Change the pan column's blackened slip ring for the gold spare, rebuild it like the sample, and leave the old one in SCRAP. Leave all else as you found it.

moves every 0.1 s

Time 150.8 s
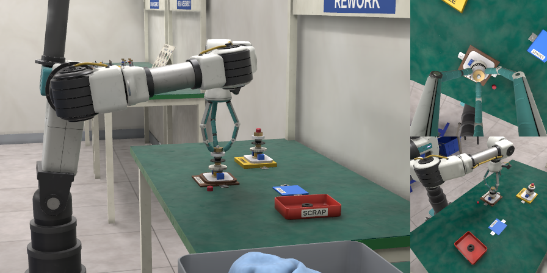C511 R509606761500600500533500406035t500476699i521512699m479512700e514536672

R499499500500415499500
R499500500500415499500
R499499500500415499500
R499499501500415500500
R498499501499415500500
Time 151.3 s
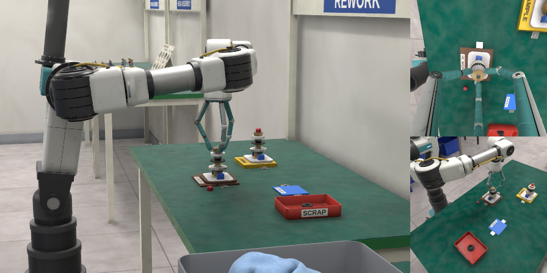C511 R509606761500600501599500488035t500476699i521512699m479512700e515538672

R498499501499415500500
R498499501500415499500
R499499500500415500500
R499499500500419500500
R499499500500440500500
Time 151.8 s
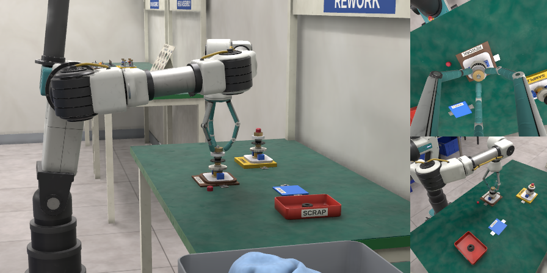C511 R509606761500600500555500584035t500476699i521512699m479512700e515540672

hold
hold
hold
R499500501
hold
